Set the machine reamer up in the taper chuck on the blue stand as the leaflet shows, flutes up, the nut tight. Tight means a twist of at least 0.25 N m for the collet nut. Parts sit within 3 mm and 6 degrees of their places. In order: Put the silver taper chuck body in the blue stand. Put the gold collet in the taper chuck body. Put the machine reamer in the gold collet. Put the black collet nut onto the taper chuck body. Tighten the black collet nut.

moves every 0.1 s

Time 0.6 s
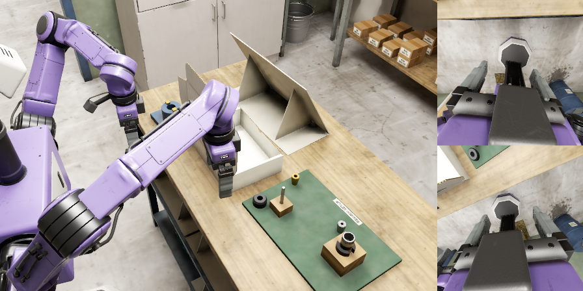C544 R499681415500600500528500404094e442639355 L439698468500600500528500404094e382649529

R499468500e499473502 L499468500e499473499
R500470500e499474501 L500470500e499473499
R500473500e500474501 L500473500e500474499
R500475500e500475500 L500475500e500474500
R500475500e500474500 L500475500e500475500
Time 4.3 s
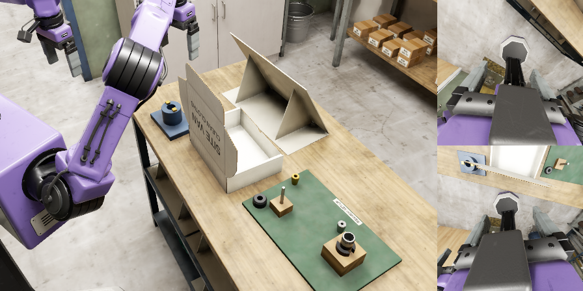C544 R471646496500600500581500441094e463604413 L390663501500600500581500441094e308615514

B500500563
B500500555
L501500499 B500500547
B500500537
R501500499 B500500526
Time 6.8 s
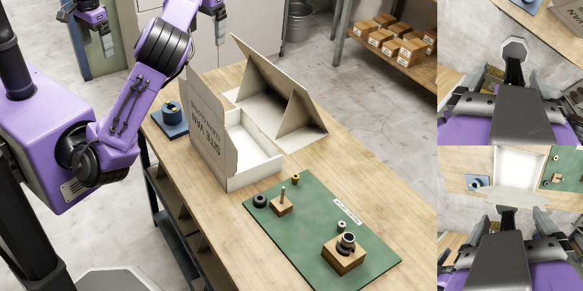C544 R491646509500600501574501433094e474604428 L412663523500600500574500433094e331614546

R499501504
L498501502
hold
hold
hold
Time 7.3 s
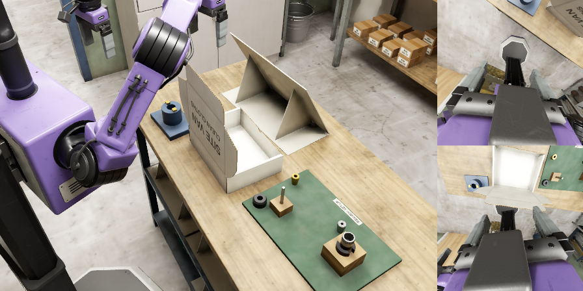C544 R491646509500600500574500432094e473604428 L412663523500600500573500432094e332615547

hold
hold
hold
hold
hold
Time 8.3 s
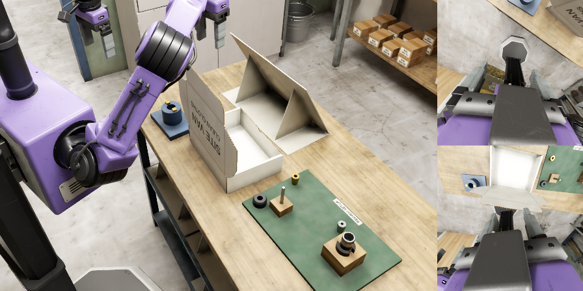C544 R494648505500600501576500435056e476605424 L412663523500600500573500432094e332615547

R536522453500489500500e526515456
R538523451500489500500e527519456
R538523452500489500500e525522456
R538523453499489500500e522524458
R538525453499489500500
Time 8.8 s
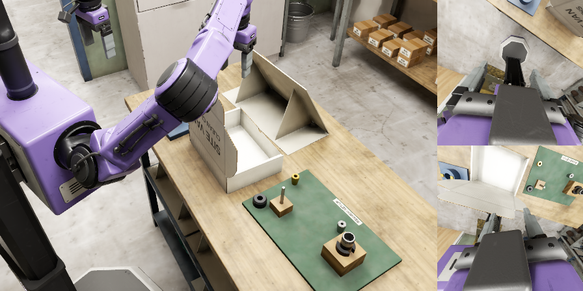C544 R511658484500600501585501448056e487613404 L412663523500600500573500432094e332614547

R538526453499489500500
R539527453499489500500
R539528454499489500500e514534467
R539530456499489500500e513537469
R539531458499490500500
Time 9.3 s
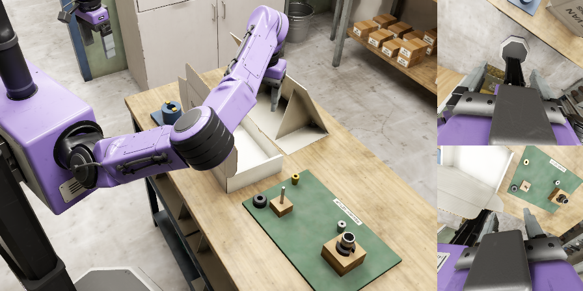C544 R526669465499600501593501462056e494627388 L412663523500600500573500432094e332615547

R540533459499489499500
R540534459499489499500
R539536460500489499500
R539536461500489500500
R540537462500489500500
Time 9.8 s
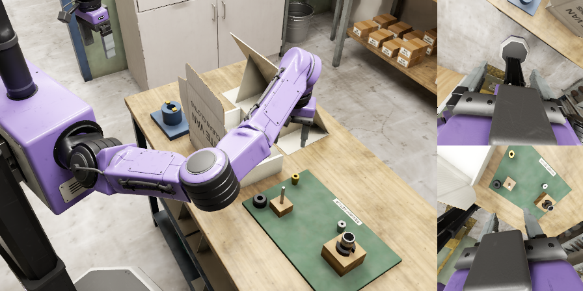C544 R543684447500600501598501478056e496642378 L412663523500600500573500432094e332615547

R540537462499489500500
R540537462499490499500
R540536462499490499500
R540536461500489499500
R540536461500489499500
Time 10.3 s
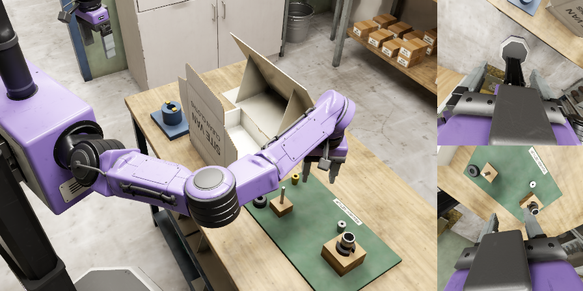C544 R562702429499600501600501496056e498650376 L412663523500600500573500432094e332615547

R540537461500489499500
R539537463500489499500
R537540466500489499500
R532542471500490498500
R523538479499492498500
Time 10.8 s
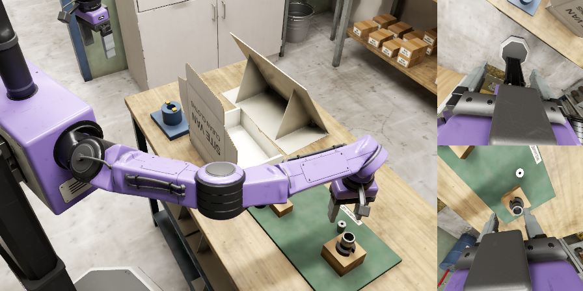C544 R577718414498600501599502512056e501653383 L412663523500600500573500432094e332614547

R514530489500494498500
R506517497
hold
R501501501
hold
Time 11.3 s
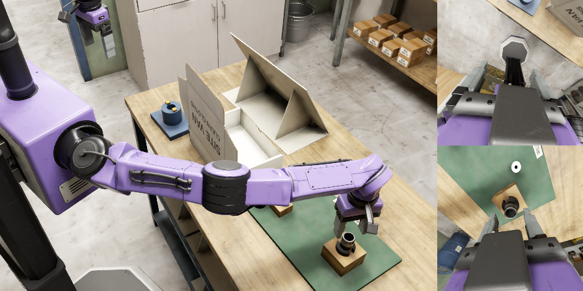C544 R581728410500600501598500519056e503655386 L412663523500600500573500432094e332614547

hold
R501505499
R501511498e501508500
R500518498e502509502
R500522498
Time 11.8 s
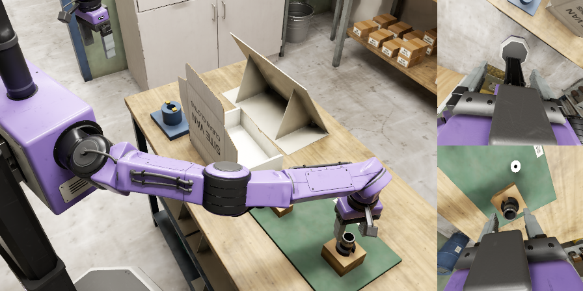C544 R582730410500600501598500519056e503657386 L412663523500600500573500432094e332615547

R500521499
R500517500
R500510500
R500505500
hold
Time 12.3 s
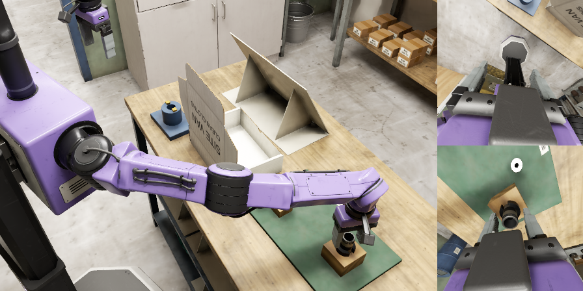C544 R582738409500600501598500518056e504659388 L412663523500600500573500432094e332615547

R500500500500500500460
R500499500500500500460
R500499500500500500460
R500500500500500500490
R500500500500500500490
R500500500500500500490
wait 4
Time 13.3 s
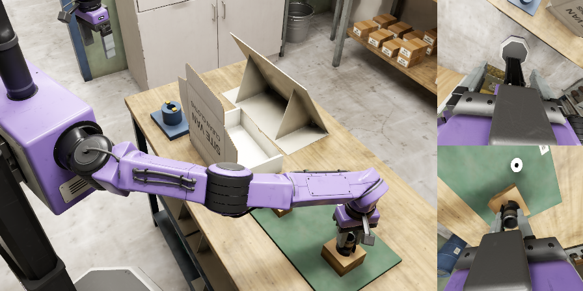C544 R582738409500600501598500519031e504659388 L412663523500600500573500432094e332615547

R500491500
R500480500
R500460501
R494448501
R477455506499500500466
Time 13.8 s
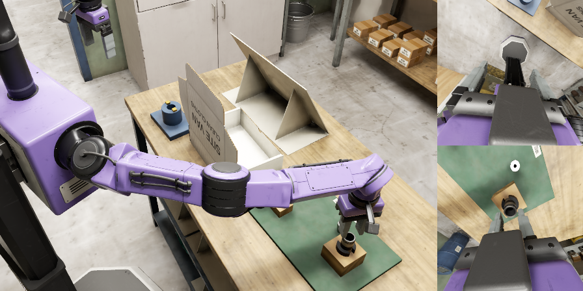C544 R582727409500600501598499519034e503655385 L412663523500600500573500432094e332615547

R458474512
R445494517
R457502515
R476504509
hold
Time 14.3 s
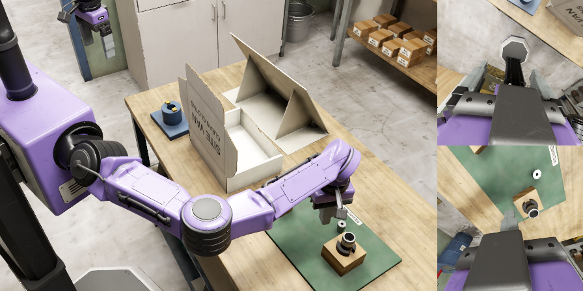C544 R565722415501600500598499519000e495662369 L412663523500600500573500432094e332615547

hold
hold
hold
R501500499500500500540
R508501497500500500540
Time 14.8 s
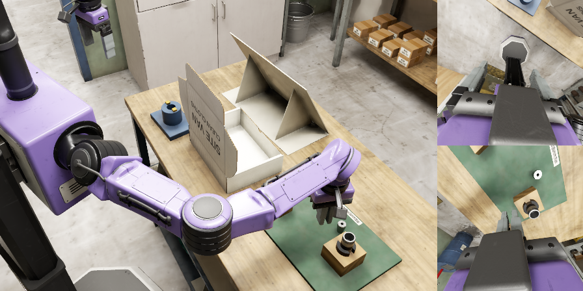C544 R565722415500600500598500519025e495662369 L412663523500600500573500432094e332615547

R517503494500501500540
R532506489500502500517
R543510485500503500500
R541512488
R530513492
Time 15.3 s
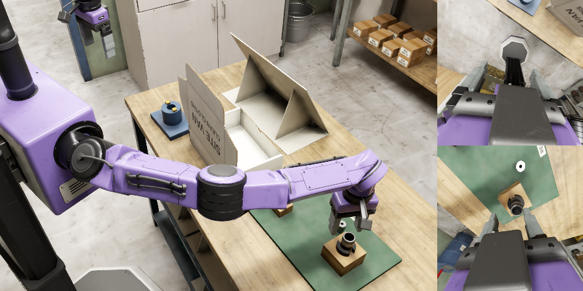C544 R578725410499600500599501516056e501654382 L412663523500600500573500432094e332615547

R515509497
R506504498
hold
R500500499500501499500
hold
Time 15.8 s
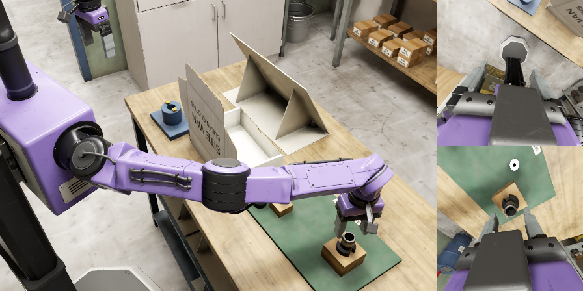C544 R582728409500600500599500515056e503654387 L412663523500600500573500432094e332615547

hold
R500506500
R500512500
R500519500
R501523500
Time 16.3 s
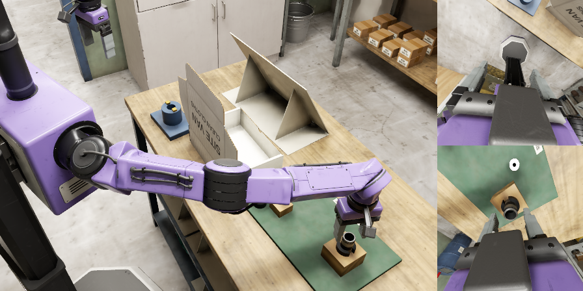C544 R582732409500600500599500515056e504655387 L412663523500600500573500432094e332615547

R501523500
R500519500
R500511500
hold
hold
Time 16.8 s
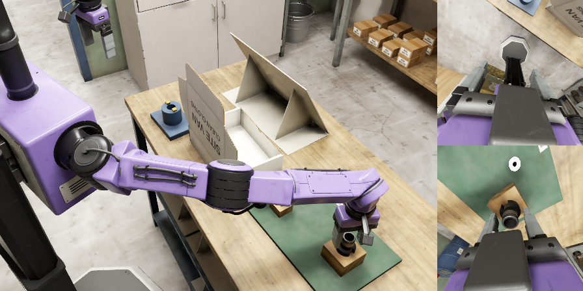C544 R582738409500600500599500515056e504658390 L412663523500600500573500432094e332615547

R499500500500500500460
R500500500500500500460
R500500500500500500460
R500500500500500500469
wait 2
R500491500
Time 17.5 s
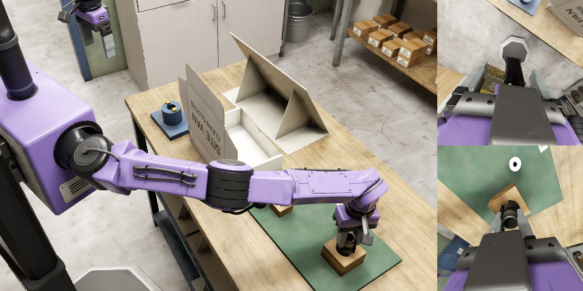C544 R582738409500600500599500515032e505658390 L412663523500600500573500432094e332615547

R500479500
R500459500
R496447502
R479450507e486491468
R460466512e479507452
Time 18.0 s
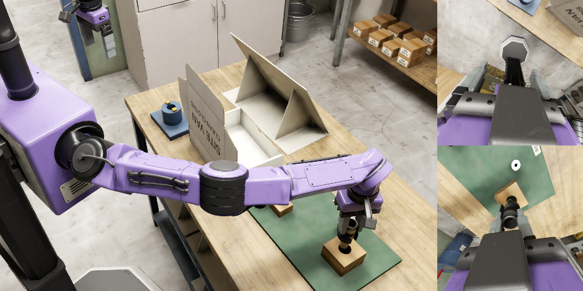C544 R578722410500600500599500515032e502653384 L412663523500600500573500432094e332615547

R445487517500499500500
R439501520
R437509522
R437510523501499500500
R436510523
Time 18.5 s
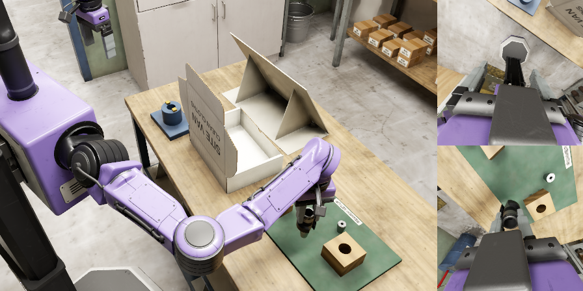C544 R555724418500600500599500516032e490671364 L413663523500600500573500432094e332615547

R436509522
R435510521500499501500
R436510520
R436511520500499501500
R436510521e484513490
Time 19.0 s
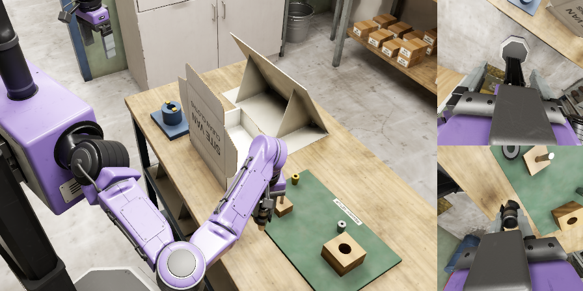C544 R525730428500600500599500517032e481683358 L412663523500600500573500432094e332615547

R435510522500499500500
R436509523
R438507527
R441504533501499501500e518483510
R447500541
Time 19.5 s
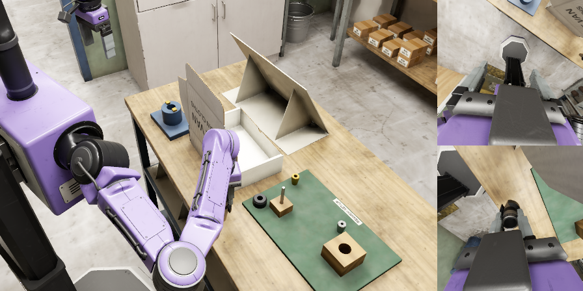C544 R498733440501600500598499518032e481683357 L412663523500600500573500432094e332615546

R454497546
R461493548
R466491549e543405573
R467489552500499500500e529419585
R466488556e517439589
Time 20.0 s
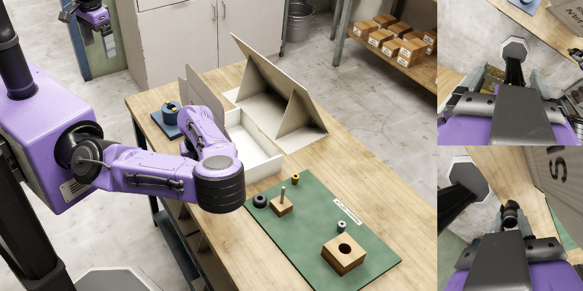C544 R483731462501600500598500519032e500648382 L412663523500600500573500432094e332614547

R465487559e508456586
R466486560e500467580
R466486560e494476575
R467485559501499500500e488482570
R467485559e484487566
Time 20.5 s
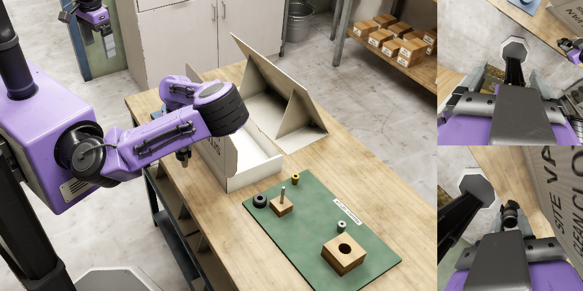C544 R469726488501600499598499519032e501633418 L412663523500600500573500432094e332614546

R467485559
R466485559501499501500
R466485559e475498555
R467485559e473502553
R467485560e470505551
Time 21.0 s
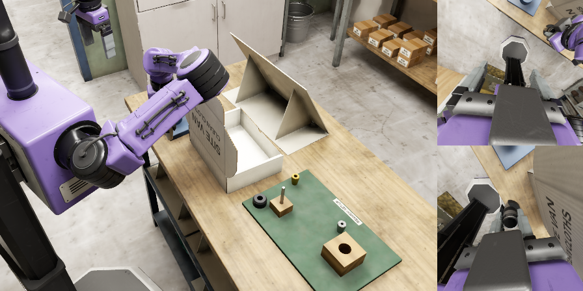C544 R455720514500600499598500520032e491631444 L412663523500600500573500432094e332615546

R467485559501499500500e467507549
R467485559
R470486560
R475487561
R492492559501499500500e467525537
